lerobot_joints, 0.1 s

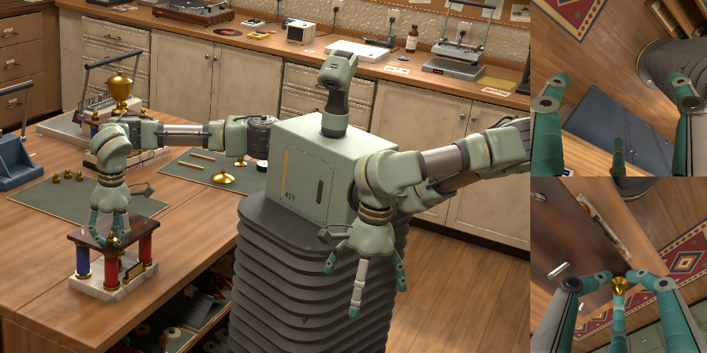R joints 84 46 -71 104 -140 134 148, 488 -250 167, 0 0 -100, 77 64 0, 23, tips 0 -19 147, 17 11 147, -17 10 147. L joints -2 130 12 122 -78 91 -84, 327 364 302, 0 0 -100, 0 -100 0, 142, tips 0 82 147, 71 -41 147, -71 -41 147. Torso joints 305. Base. Camera 1268 1001 1019, -65 -64 -41, -73 68 9
{"right_j1.pos": 84.0, "right_j2.pos": 45.9, "right_j3.pos": -70.6, "right_j4.pos": 103.8, "right_j5.pos": -139.9, "right_j6.pos": 133.7, "right_j7.pos": 147.8, "right_grip.pos": 16, "right_thumb_x.pos": 0.0, "right_thumb_y.pos": -18.6, "right_thumb_z.pos": 146.9, "right_index_x.pos": 17.3, "right_index_y.pos": 10.8, "right_index_z.pos": 147.2, "right_middle_x.pos": -16.6, "right_middle_y.pos": 10.1, "right_middle_z.pos": 147.0, "left_j1.pos": -2.3, "left_j2.pos": 130.1, "left_j3.pos": 12.1, "left_j4.pos": 122.2, "left_j5.pos": -77.9, "left_j6.pos": 90.6, "left_j7.pos": -84.2, "left_grip.pos": 100, "left_thumb_x.pos": 0.0, "left_thumb_y.pos": 82.0, "left_thumb_z.pos": 146.6, "left_index_x.pos": 71.1, "left_index_y.pos": -41.0, "left_index_z.pos": 146.5, "left_middle_x.pos": -71.1, "left_middle_y.pos": -41.0, "left_middle_z.pos": 146.5, "t1.pos": 304.8, "forward.pos": 0.0, "left.pos": 0.0, "turn_left.pos": 0.0}

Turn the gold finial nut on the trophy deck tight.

{"right_j1.pos": 89.2, "right_j2.pos": 46.6, "right_j3.pos": -77.7, "right_j4.pos": 103.3, "right_j5.pos": -132.8, "right_j6.pos": 126.9, "right_j7.pos": 112.9, "right_grip.pos": 21, "right_thumb_x.pos": 0.0, "right_thumb_y.pos": -22.6, "right_thumb_z.pos": 146.9, "right_index_x.pos": 20.3, "right_index_y.pos": 12.8, "right_index_z.pos": 147.2, "right_middle_x.pos": -20.5, "right_middle_y.pos": 12.1, "right_middle_z.pos": 147.0, "left_j1.pos": -2.3, "left_j2.pos": 130.1, "left_j3.pos": 12.1, "left_j4.pos": 122.3, "left_j5.pos": -77.9, "left_j6.pos": 90.6, "left_j7.pos": -84.2, "left_grip.pos": 100, "left_thumb_x.pos": 0.0, "left_thumb_y.pos": 82.0, "left_thumb_z.pos": 146.6, "left_index_x.pos": 71.1, "left_index_y.pos": -41.0, "left_index_z.pos": 146.5, "left_middle_x.pos": -71.1, "left_middle_y.pos": -41.0, "left_middle_z.pos": 146.5, "t1.pos": 304.9, "forward.pos": -0.1, "left.pos": 0.0, "turn_left.pos": 0.0}
